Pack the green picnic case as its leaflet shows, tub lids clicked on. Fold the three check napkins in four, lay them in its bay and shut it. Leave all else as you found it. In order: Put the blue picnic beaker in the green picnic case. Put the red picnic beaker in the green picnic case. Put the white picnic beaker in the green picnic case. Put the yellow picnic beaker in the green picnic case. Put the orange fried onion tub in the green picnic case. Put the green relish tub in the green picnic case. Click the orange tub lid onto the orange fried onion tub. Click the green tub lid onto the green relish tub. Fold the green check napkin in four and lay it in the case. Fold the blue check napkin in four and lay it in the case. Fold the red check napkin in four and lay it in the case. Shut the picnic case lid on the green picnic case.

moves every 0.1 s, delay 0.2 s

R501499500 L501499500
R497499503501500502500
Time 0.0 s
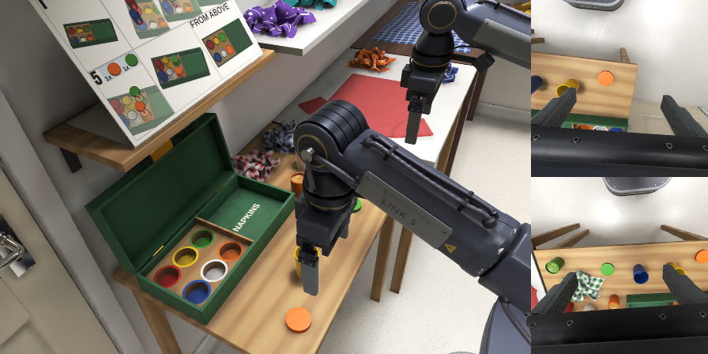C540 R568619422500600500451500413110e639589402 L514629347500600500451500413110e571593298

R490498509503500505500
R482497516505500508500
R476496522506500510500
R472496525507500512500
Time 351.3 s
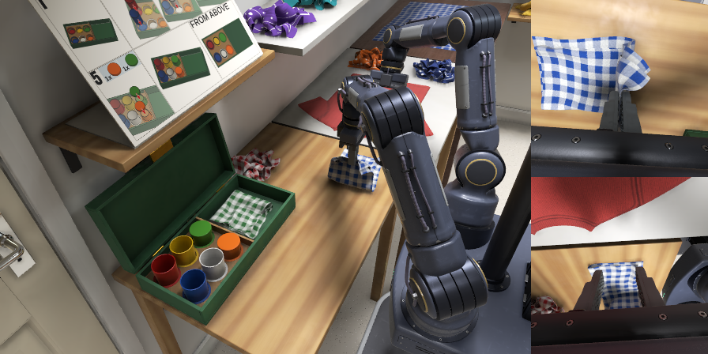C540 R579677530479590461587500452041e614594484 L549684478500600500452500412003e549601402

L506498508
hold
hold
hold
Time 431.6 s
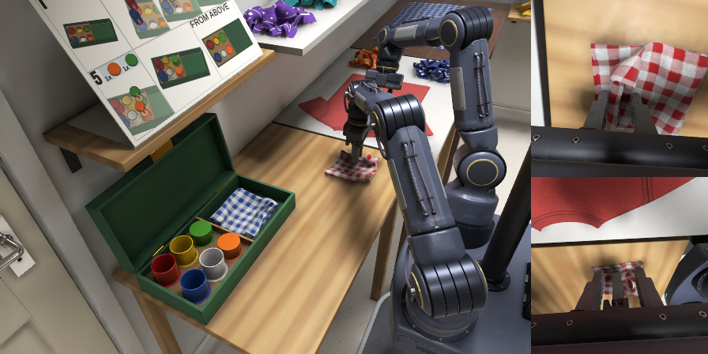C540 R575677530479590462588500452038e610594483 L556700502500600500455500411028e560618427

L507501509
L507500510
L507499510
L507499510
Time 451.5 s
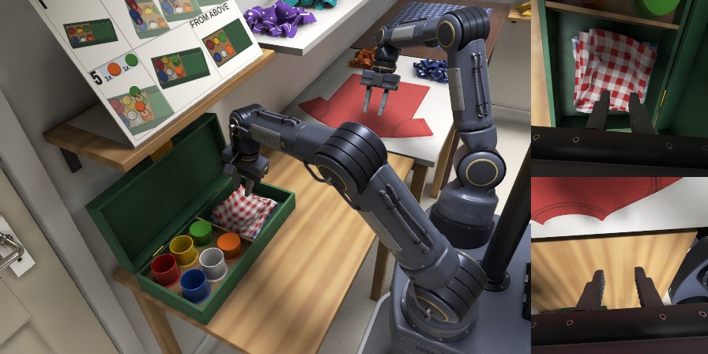C540 R570676529476588459587501450039e608595484 L471677444481598511413478545024e527602377

R464494491491506507500 L509494488504488500500
R463495492490506507500 L509494487504488500500
R463495492490506507500 L509494488504488500497
R463495492491506507500e483509506 L509493488504487501500
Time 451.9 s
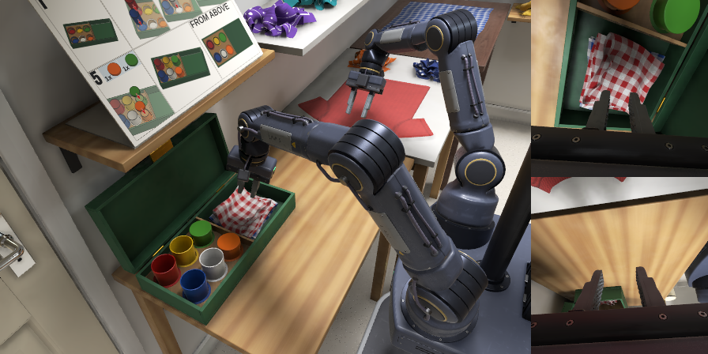C540 R556674525465579450582501443041e603597487 L474675440478597514407475528024e532598372

R464494492491506507500 L508493487504488501500
R463494492491506507500 L509494487504488500500
R463494492491506508503 L509494487505488500500
R464494492491506508500 L508494488504488500500
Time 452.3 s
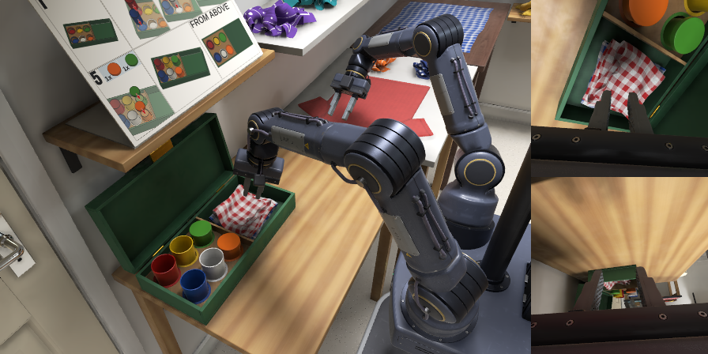C540 R538672521452566442576499436041e595602490 L478672435474595515404473507021e538594365

R465494492491505507500 L508493487504488500500
R465494492491505506500 L507493486505487500500
R466494490492505506500 L507494485506486500495
R467493489492505506500e488505500 L507494484507485500500
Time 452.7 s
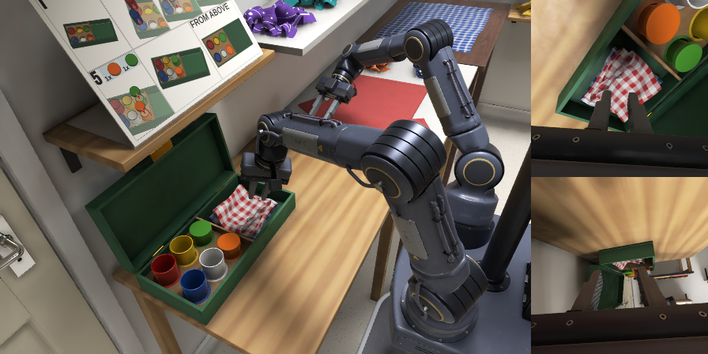C540 R525671518443555439572497431044e592604491 L481670430471594516404473491021e542593361

R467493488493505506500e487505499 L507493484508485500492
R467493487493505505500 L505492483509485499500
R468493487493504505500 L505493483509485499500
R468493487493504506500 L505493482508484499500
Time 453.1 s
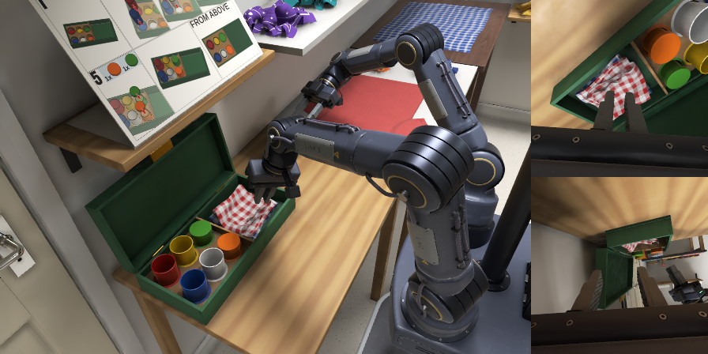C540 R511668513435543437567495426044e587606492 L484667424467592520409474468013e548591353

R468493488494505506500 L505493482508485499496
R468493488493505505500 L504492482508485499500
R468493487493504505500 L505492482509485499500
R468493487493504505500 L505492483509484499500
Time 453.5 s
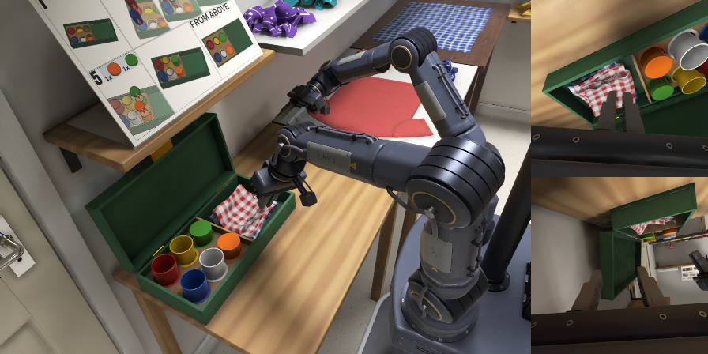C540 R497665508428532438563492423044e584608491 L486665417463590524418481446008e554591345

R469492488493505505500e486507496 L505493483508485499500
R468492488493505505500 L504493482508484500500
R468493488493504505500 L504493482508485500492
R471494489494504505500 L504493484508486499500
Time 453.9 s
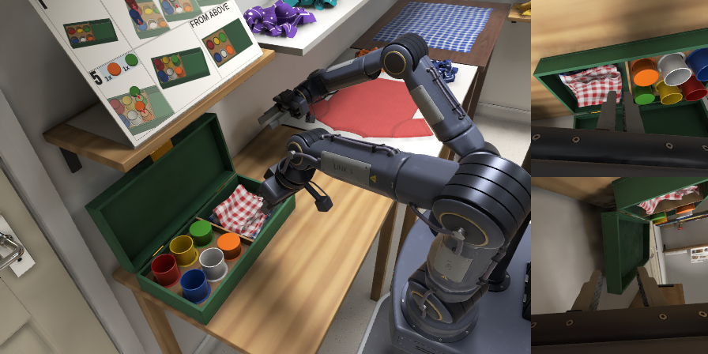C540 R482663501423519440559486420044e577612490 L488661409457587526435490425008e562592335

R476495491495504505500 L504494486507488499500
R482495493496503504500 L504495489505491499500
R488496495497502502500 L503496492503494500500
R494497498 L502498496501497500500
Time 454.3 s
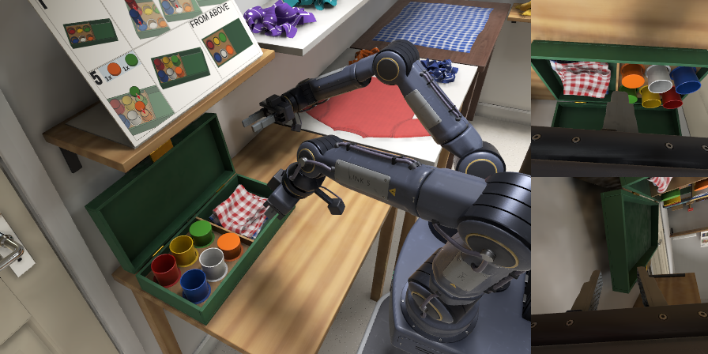C540 R472661497419510442556484419044e574615490 L490659404454584527448498415000e566593330

hold
L501500500500500500500
hold
hold
hold
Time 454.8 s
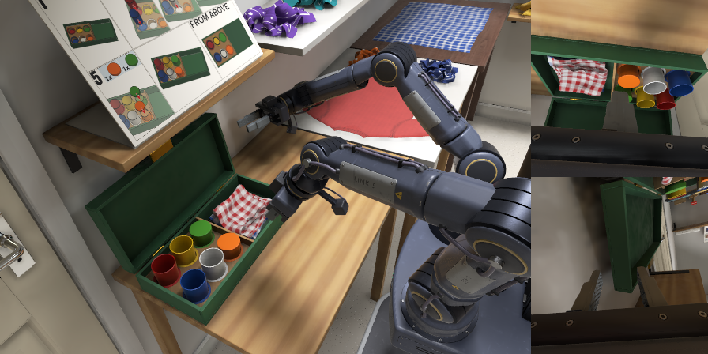C540 R470660497418509443555483418044e572616489 L490659403453584526451500413000e567594328

R497500497500500501500
R493500494
R489500491
R487499491500500500503
R485500490
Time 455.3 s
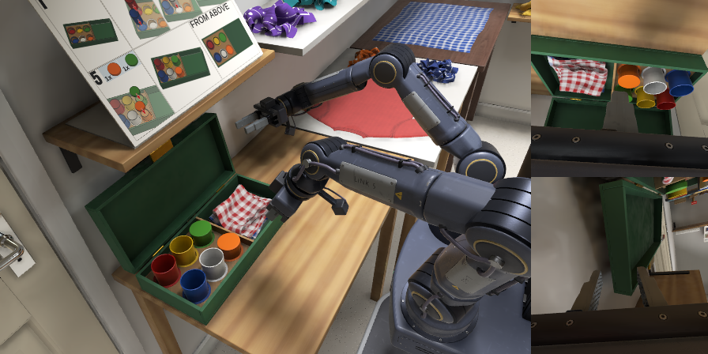C540 R468660495418508443555483418044e571616489 L490659402453584526451500413000e567594328

R484500489500500501504
R485500490
R485500490
R489500492
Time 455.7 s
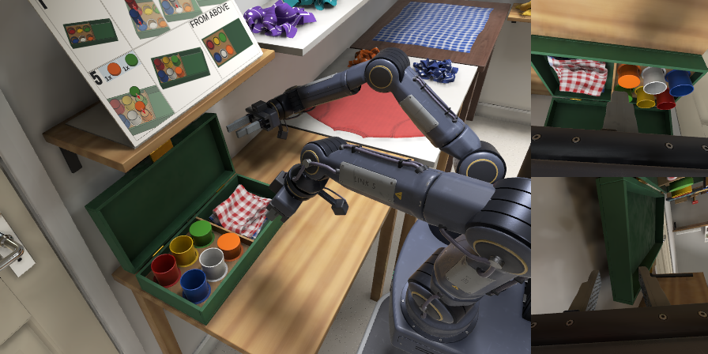C540 R461661491418507443556483419048e568618488 L490659402453584526451500413000e567594328

R493500494
R497500497
R499499499
hold
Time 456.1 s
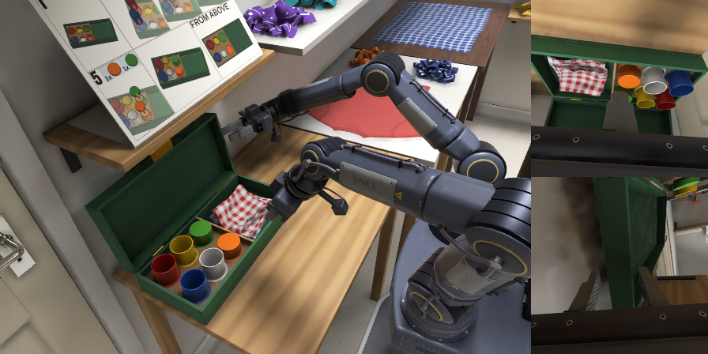C540 R457661488418507443555483418048e566621486 L490659402453584526451500413000e567594328

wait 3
R500499499e497501496
R498499498
R496500496
R496500496
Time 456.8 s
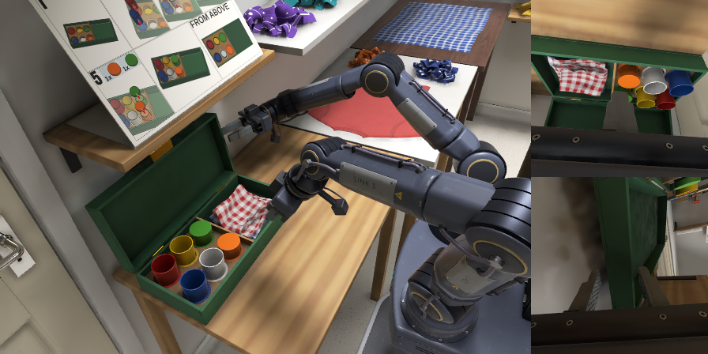C540 R457661488418507443555483418048e565621486 L490659402453584526451500413000e567594328

R496499496
R496499497
R496500497
R496500497
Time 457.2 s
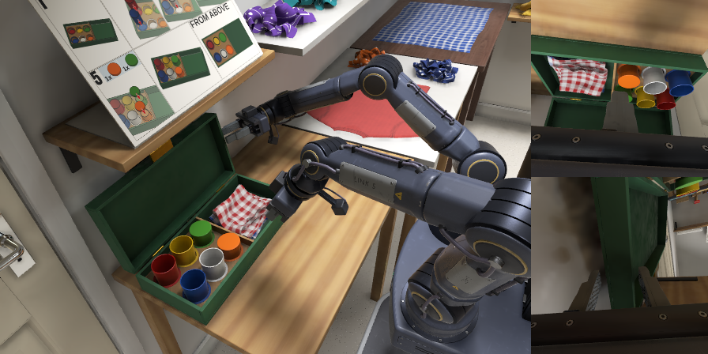C540 R455661486418507443555483419048e564622484 L490659402453584526451500413000e567594328

R496500496
R496499497
R496499497
R496499497
